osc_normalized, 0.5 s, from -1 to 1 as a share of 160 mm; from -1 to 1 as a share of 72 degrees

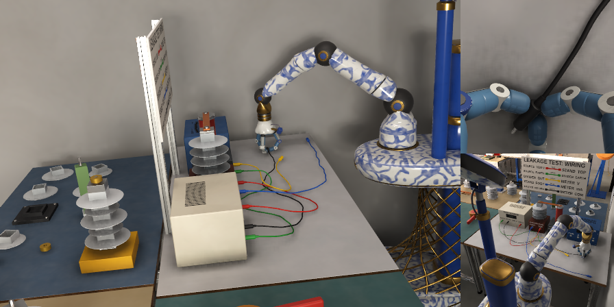R 591 -135 -1, -1 0 -100, 96 29 -1, 12, tips 0 -16 132, 10 7 131, -12 7 131. Base. Camera 403 2007 787, 15 -93 -34, -99 -13 -9

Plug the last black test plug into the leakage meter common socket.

[0.000, 0.000, 0.043, 0.000, 0.000, 0.000, 1.00, 0.000, 0.024, -0.014, -0.026, -0.011, -0.017, 0.024, -0.017, -0.011, 0.000, 0.000, 0.000]
